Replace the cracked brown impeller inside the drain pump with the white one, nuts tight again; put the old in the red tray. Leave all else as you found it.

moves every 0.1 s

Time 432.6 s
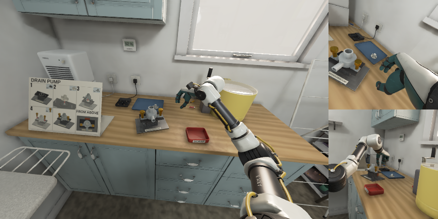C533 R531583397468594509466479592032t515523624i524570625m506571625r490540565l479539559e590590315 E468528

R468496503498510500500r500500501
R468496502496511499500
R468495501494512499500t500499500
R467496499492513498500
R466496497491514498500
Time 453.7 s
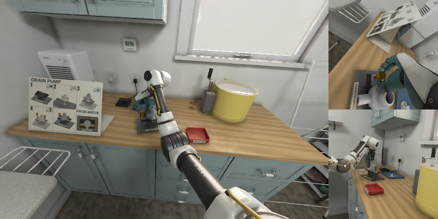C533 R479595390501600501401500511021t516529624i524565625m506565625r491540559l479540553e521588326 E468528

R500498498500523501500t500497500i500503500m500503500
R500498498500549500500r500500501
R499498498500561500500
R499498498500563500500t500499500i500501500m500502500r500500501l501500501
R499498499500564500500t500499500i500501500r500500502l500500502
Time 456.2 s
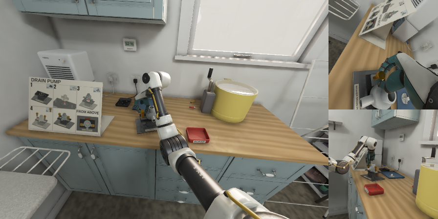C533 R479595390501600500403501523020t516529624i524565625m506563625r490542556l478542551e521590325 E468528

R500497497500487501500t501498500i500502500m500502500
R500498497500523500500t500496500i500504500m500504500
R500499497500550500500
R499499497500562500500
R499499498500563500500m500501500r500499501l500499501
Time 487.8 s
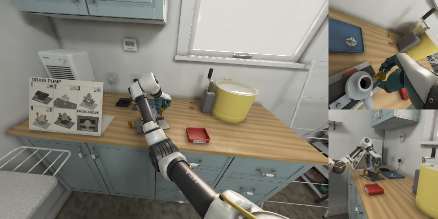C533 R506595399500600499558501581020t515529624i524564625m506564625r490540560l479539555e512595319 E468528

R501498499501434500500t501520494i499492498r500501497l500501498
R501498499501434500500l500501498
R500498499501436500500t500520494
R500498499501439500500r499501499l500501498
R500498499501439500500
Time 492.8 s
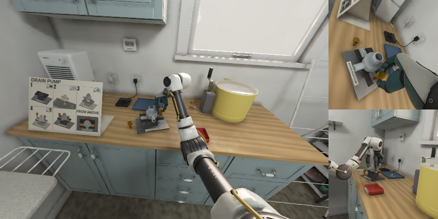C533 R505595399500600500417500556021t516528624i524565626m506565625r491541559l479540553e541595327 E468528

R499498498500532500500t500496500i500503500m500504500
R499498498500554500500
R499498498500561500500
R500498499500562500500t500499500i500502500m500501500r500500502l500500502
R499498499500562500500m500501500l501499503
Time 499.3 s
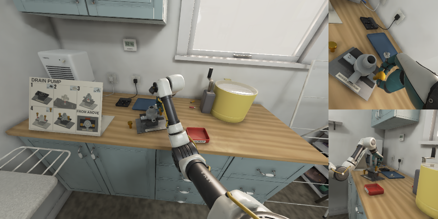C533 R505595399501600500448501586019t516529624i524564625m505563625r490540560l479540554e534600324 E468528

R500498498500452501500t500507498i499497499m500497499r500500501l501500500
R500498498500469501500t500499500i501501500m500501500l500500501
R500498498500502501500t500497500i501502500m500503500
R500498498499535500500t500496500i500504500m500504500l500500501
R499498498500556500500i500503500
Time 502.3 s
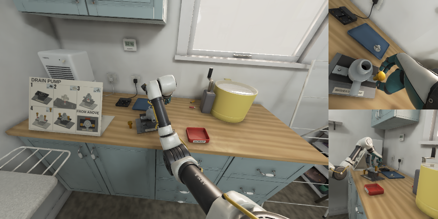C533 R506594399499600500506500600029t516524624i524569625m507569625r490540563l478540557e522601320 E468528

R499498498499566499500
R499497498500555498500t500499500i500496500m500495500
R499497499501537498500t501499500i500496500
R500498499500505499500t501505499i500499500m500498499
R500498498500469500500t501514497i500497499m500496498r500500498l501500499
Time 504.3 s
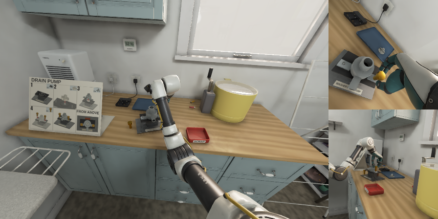C533 R506595399499600500479500598028t516525624i524569625m506569625r491540562l479539556e525601321 E468528

R499498499500564499500t499505500i500496500
R499498498500565499500i500496500m500494500
R499497498500553499500t500499500i500496500m500496500
R499497499500534498500t501504499i499499500m500498499
R500498499500517498500t502511497i499496499m500495497r500501498l500500499
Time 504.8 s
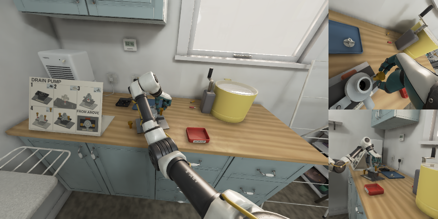C533 R506594399499600500572501569023t514526625i524564625m507564626r490540566l479539559e510591319 E468528

Rt503520494i498494498m499492496r500500497l501500497
Rt503522493i499492497m499491496
Rt503521494r500500497
Rr500500497l501500497
R500497499500491501500
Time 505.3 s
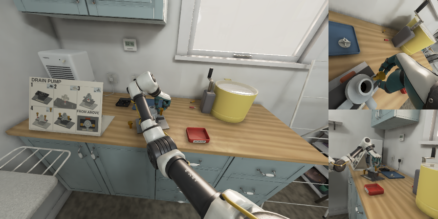C533 R506595399500600500576500565020t514529624i524564625m506563625r490540562l479539556e509590320 E468528

R500497499500468501500r500500497
R501498499500447500500r500501497l500500498
R501498499501436500500
R500497499501435500500
R500497499501435500500t500519494r500501498l500501499
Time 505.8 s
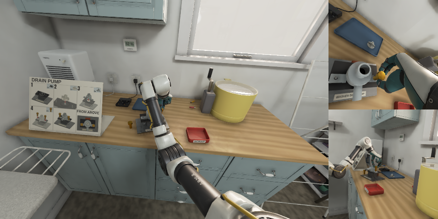C533 R506595399500600499506501600019t516529624i524564625m506563625r490541558l479539553e521600320 E468528

R500497499501437500500
R499497499500439500500
R499497498500441501500t500516496i499493498m500494498r500501499l500501499
R500497498500454501500t500506498i499497499m500497499l501500500
R500497498501472502500t500499500i500501500m500501500r500500501l500500501
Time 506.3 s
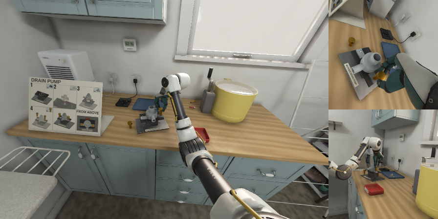C533 R505594399501600500421501562020t515529624i524565625m506563625r490542557l478541552e540596326 E468528

R499498498500505501500t500497500i500503500m500503500r500499501l500499501
R499498498500537500500t500496500i500504500m500504500
R499498498500556500500
R499498498500561500500i500501500m500503500r500500501l500500501
R500498498500562500500r500499504
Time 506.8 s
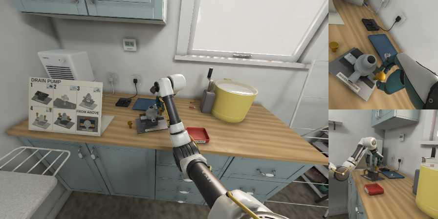C533 R505594399499600499464500593029t515524624i524569625m506568625r490541558l478540553e531601322 E468528

R500498498500563499500i500500501l500501504
R500498498500564499500t500505500i500496500m501496500r500500507l501499506
R499498498500565499500
R499498498500556498500i500494500m500496500
R499498499500539498500t500499500i500496500m500496500
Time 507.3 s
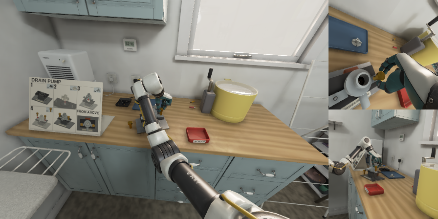C533 R506594399499600500562501579023t515527624i524565625m506565625r490540566l479539559e511594319 E468528

R500498499500509499500t501503500i499499500m500499500
R500498499500472500500t501512497i499497498m500496498r500500498l500501499
R500499498500446500500t502520494i499494498m500494497r500500497l501500497
R500498498501436500500t501518495
R500498499501434500500t501518494i499493498m500493497r500500497l501500497
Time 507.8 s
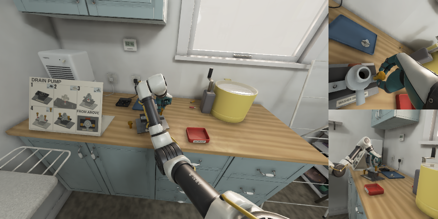C533 R506594399500600499523501597020t516529624i524564625m506564625r490540563l479539557e518599319 E468528

R500497499501436500500t500518494i498492497m499492497r500500497
R500497499500439500500l500500498
R500497499500439500500r499500497l500500498
R500497499500443501500t500513496i499494498m500495498r500500498
R500497498500457501500t500504500i500498500m500499500r500500501l500500501
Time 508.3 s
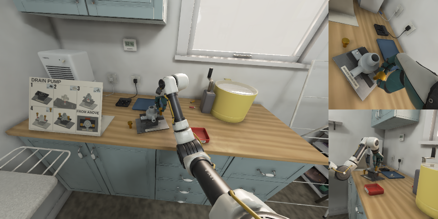C533 R505594399501600500429501570020t516529624i523565625m506564625r490540559l479539554e539597326 E468528

R500497498500478501500t500499500i500501500m500501500
R500497498500513501500t500496500i500503500m500503500
R500498499500542501500m500503500
R499498498501558500500
R499498498500561500500m500502500
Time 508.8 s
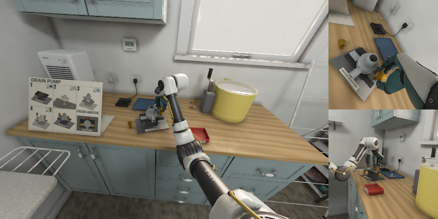C533 R505594399500600500449500586027t516525624i523568625m506567625r491540561l479539555e535600323 E468528

R499498498500561500500t499499500i500501500m501502500r500500502l500500502
R499498499500562499500t499501500i500500501m501498500r500500505l500500504
R499499499500564499500t499504500i500497500m501496500
R499498498500565499500i500496500
R499497498500553499500t500501500i500495500m500496500
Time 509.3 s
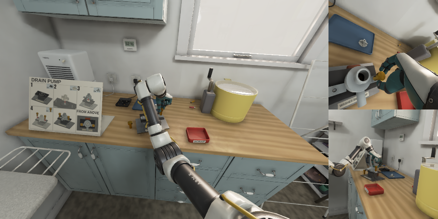C533 R506594399498600500540501592025t515526624i523567625m507565625r491540566l479539559e513596319 E468528

R500497498500535498500t501498500i500496500m500496500
R500498499500501499500t501501500i501500500m499500500
R500498498500466500500t501510498i500498499m499498499r500500499l500500499
R500498498500443500500t502517496i499494498m499494497r500500497l500500497
R501498498500435499500t501520494i498491497m500491496l501500497
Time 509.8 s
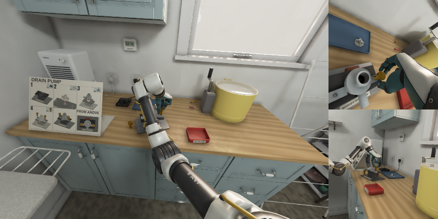C533 R506594399499600500540501592021t516528624i524565625m506564625r491540565l479539558e515597319 E468528

R500498499501435499500t500517495m500491496r500500497
R500497499501437500500t499518495i498490497m500491497r499500497l501501498
R500497499500439501500l501501498
R500497499500440501500i499490497r500500497l500500498
R500497498500445501500t499511497i499494498m500495498r500500499
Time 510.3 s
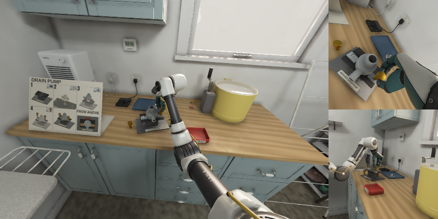C533 R505594399501600500440501580019t516529624i523564625m506563625r490540561l479540555e536599324 E468528

R500497498500459501500t500502500i500499500m500499500r500500501l500500501
R500497498500485501500t500498500i500502500m500502500
R500498498500520500500t500496500i500504500m500503500
R500498498500547500500
R499498498500559500500
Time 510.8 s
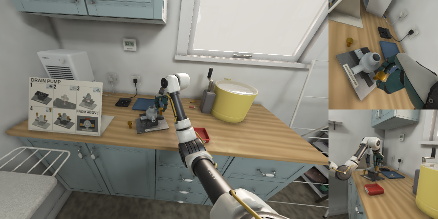C533 R506594398500600500436501577026t516526624i524568625m506567625r490540562l479540556e537598325 E468528

R499498499500561500500
R499499499500562500500m500502500r500500502l500500501
R499498499500563499500t499505500i500496500m501496500r500500504l500499504
R499498498500565499500
R499497498500563499500i500496500
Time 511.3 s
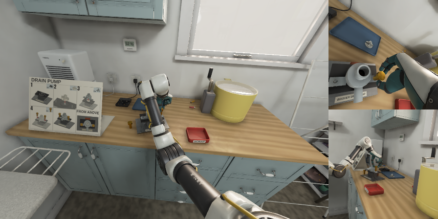C533 R506594399499600499534501594023t515527624i524566625m506565625r490540565l479539559e516598319 E468528

R499498499501550499500t500499500i500496500m500499500
R500498499501530498500t501503499i500499500m500498499
R500498499500494499500t502512497i499496499m499494498r500500498l500500499
R500497498499461500500t503520494i499494498m499491496r500500497l501500497
R500497498500441500500t503521494i499492497m499490496
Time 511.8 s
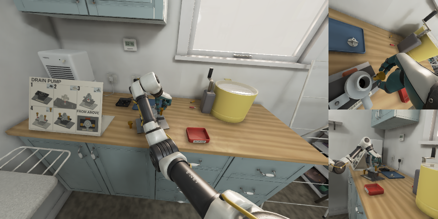C533 R506594399499600499555501584020t515528624i523564625m506563625r490540564l478539558e513595319 E468528

R501496499501435500500r500500497l501501497
R500496499501436500500t501520494i499491497r500500497l501501497
R500495499501439500500t500519494
R499495498500439500500r500500497l500500498
R499496498500439500500
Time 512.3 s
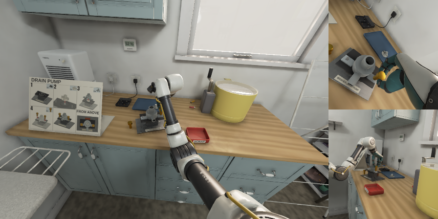C533 R506594399501600500454501589019t516529624i524564625m505563625r490540560l479540554e533600323 E468528

R500496498500452501500t500519494r500501497l500500498
R500496499500475502500
hold
R499497498500499501500r499501499l500501499
hold
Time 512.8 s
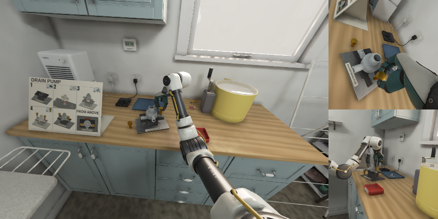C533 R505593399500600500421500562019t515529624i524564625m505563625r490541557l479540552e540595327 E468528

hold
R501488499r500501499l500501499
R504477500500501500500
R518473503500504500500
R534481507500507500500
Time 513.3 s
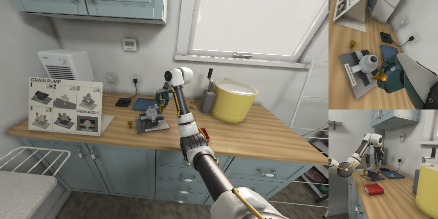C533 R508587399500600500422500563019t515529624i524564625m505563625r490542556l478542551e541591328 E468528

R544498509500509500500
R542515509500508500500
R529535506500506500500
R516546503
R505550500
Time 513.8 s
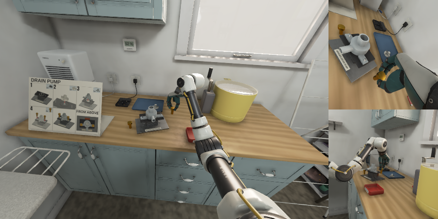C533 R524598404499600500430500571019t515529624i524564625m505563625r490542556l478542551e556596326 E468528

R502546499
R500535498
R501524498t500514496i498493498m500493497r500501500
R500511498t500505499i499498499m500498499r500501500
Rt500499500i500501500m500501500r500499500
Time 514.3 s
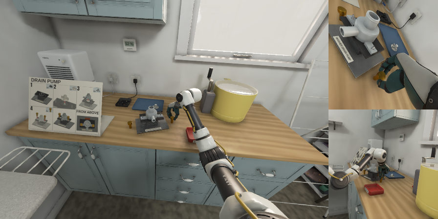C533 R525614404499600500430500571020t514529624i524565625m505564625r490543556l478542551e561603320 E468528

Rt500497500i501503500m500503500r500499500
R500498499t500495500i501505500m500505500
R500498499t500493500i500508500m500509500r500499504l500499504
Ri500505500m501507500l500499503
Rt501497500i499503500m501504500r500499507l501498506
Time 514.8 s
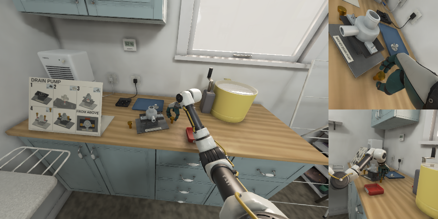C533 R525614404499600500430500571036t514522624i524572625m506572625r490541559l478541553e561603320 E468528

Rl500500503
Rr500500504l500500503
Rr500500502l500500502
Rr500500502
hold
Rl501500501
R500492498
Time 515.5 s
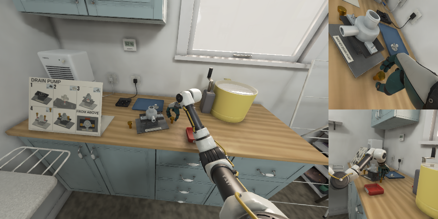C533 R525614404499600500430500571037t515521624i524573625m506573625r490540566l478540558e561603320 E468528

R499481498
R498465499l500499501
R496452498
R490445497t500495500i500505500m500505500
R481444495
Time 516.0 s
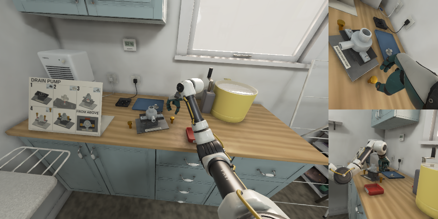C533 R523598404499600500430499571039t515520624i524574625m506574625r490540566l479539560e556596325 E468528

R469453493t500495500
R457467491
R448482489500501499500
R444491488
R449496489
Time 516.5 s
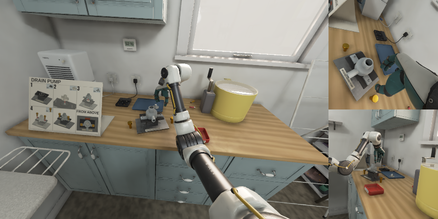C533 R503584400500600500430500572047t515515624i524578625m506578625r490540566l479539560e533590328 E468528

R460498491
R474498494
R488498496
hold
hold
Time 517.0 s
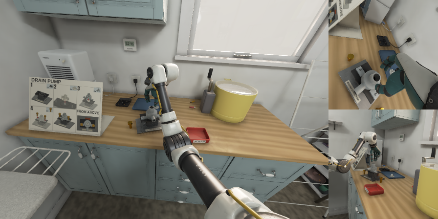C533 R491584397500600500430500572047t515515624i524578625m506578625r490540566l479539560e523589326 E468528

R500509499
R499519500t500506500i500495500m500494500
R499526500t500502500i500500501m500499500
R499523499t500508499i500497500m500497499r500500499l500501499
R500514498t500504500i500496500m500495500r500500501l501500500
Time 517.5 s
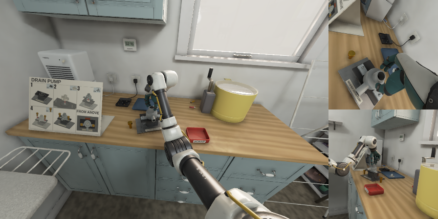C533 R491593398500600500430500572042t515519624i524576626m506575625r490540566l479539560e525595324 E468528

R500504498m500495500
Rt500502500i500495500m500496500r500500501
Rt500503500i500496500m500495500
Rt500503500i500496500
Rt500503500i500496500m500496500
Rt500499500i500501500m500499500
Rt500506499i500498500m500497499r500500499l500500499
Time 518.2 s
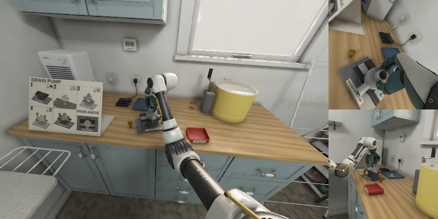C533 R491594398500600500430500572029t515523624i524568625m506568625r490540566l479539560e526596323 E468528

Rt501513497i499495499m500494498r500500497l500500497
Rt501518496i499492498m500492497
Rt501516496r500500497l501500497
Rt501516496i499491498m499491497r500500497l501501497
Rt501516496r500500497
Rr500500497l500500498
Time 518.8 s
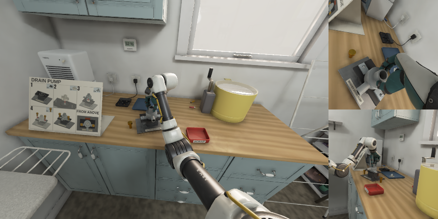C533 R491594398500600500430500572026t515525624i524567625m506566625r490540561l479540555e526596323 E468528

Rr500500497l500500498
R500492498
R500481498r500501497l500501498
R505470500
R516463504
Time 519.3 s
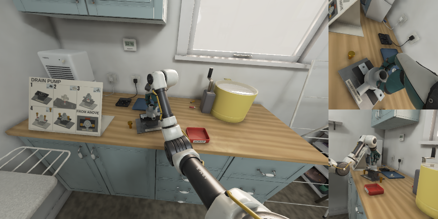C533 R492589398500600500430500572026t515525624i524567625m506566625r491541557l479540552e525593325 E468528

R531467508t501517496m500493498r499501499l500501499
R545478512
R553493514
R556503515r500501499l500501499
R555512514
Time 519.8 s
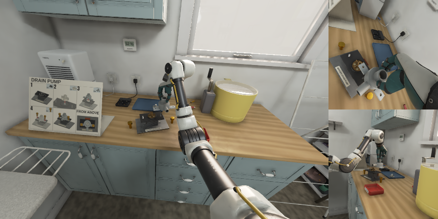C533 R513581404500600500430500572026t515526624i524568626m506567625r490542557l478541551e540586331 E468528

R553516514
R552517514
R553515514
R550518513
R544527512
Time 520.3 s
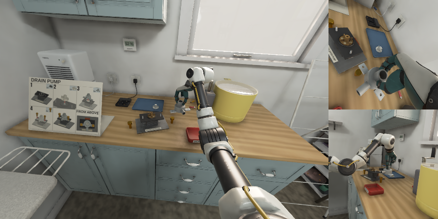C533 R538590412500600500430500572026t515526624i524568626m506567625r490542556l478542551e559584330 E468528

R534538509
R521543505
R510539501
R503530499
R500518498t501508498i499496499m500496499
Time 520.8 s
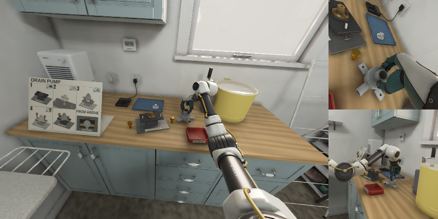C533 R548609416500600500430500572026t515526624i524568626m506567625r490542556l478542551e567590326 E468528

Rt500501500i500499500m500499500
Rt500498500i500502500m500502500
R500499498t500496500i500504500m500504500
Rt500490500i500511500m500512500r500499502l500499501
Rm500511500r500497503l501498505
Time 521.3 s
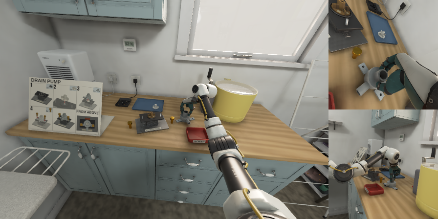C533 R548612416500600500430500572036t515521624i524573626m506572626r490542556l478542551e568591325 E468528

Rt500494500i500506500m500507500r500498506l500498504
Rt500499500l501498506
Rm501500500r500500503
Rr500500502l501499504
Rr500500502l500500502
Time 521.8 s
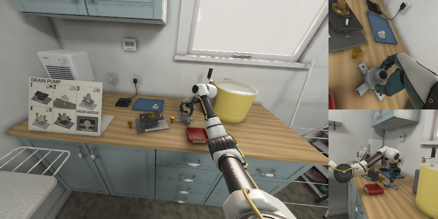C533 R548612416500600500430500572048t515515624i524579626m507579626r490540563l479539559e568591325 E468528

Rr500500502
Rr500500502l500500501
Rr500500502
hold
R500496498
R500486498
R497474498t500506500i500493500m500493500
R484467494t500502500i500498500m500498500
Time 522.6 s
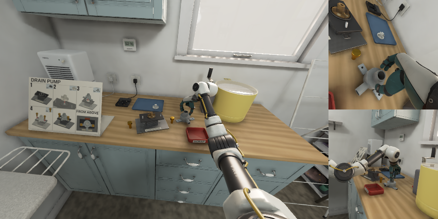C533 R548607416500600500431500572046t515516624i524577626m507578626r490540566l479539560e567589326 E468528

R467469488500499500500t501508499i500496499m500496499r500501499l500501499
R453478484t500504500i500494500m500494500r500501500l500501500
R445486482t500504500i500495500m500495500r500500501
R443486482t500503500i500495500m500495500r500500501l500500501
R444481482t500500499i500499500m500499500
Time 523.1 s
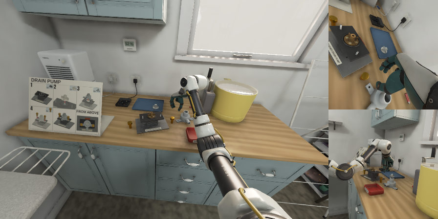C533 R527598409500600500430500571032t515523624i524570626m507570625r490540566l478540560e555592327 E468528

R445478482t500507499i499496499m500496499r500500499l501500499
R445480482t500502500i500499500m500499500r499500500l501500500
R444487482t500504500i500497499m500497499r500500499l500500499
R446494483t500497501i500501500m499500500r500500501l500499500
R455498485t500499500m500501500
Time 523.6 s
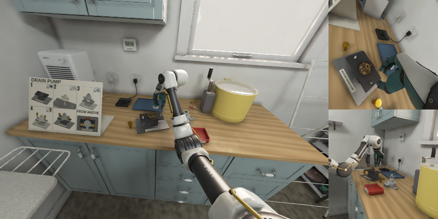C533 R500591401500600500430500571025t515527624i524567625m506567625r490540566l479539559e533594326 E468528

R466498488t500499501
R481498493
hold
R499498498
hold
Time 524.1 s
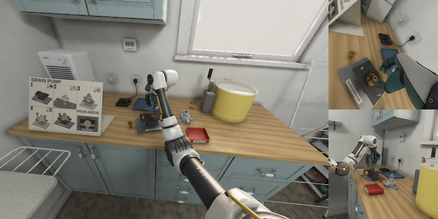C533 R491591398500600500430500571027t515526625i523568625m506568625r490540566l479539559e525594325 E468528

hold
R499509499
R499519499t500507499i500496500m500495500
R500526499i500490500m500489500
R500523499i500490500
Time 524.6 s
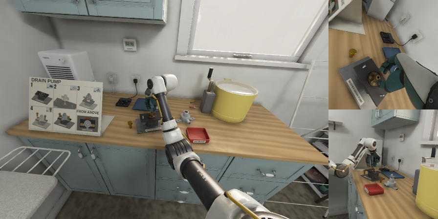C533 R491597398500600500430500571018t515530624i523564625m507564625r490540566l479539559e526598323 E468528

R500515498t500503500i500496500m500495500
R500506498t500503500i500497500m500498500
hold
Rt500502499m500498499r500500499
Rt501507498i499497499m499496499r500500497l500501498
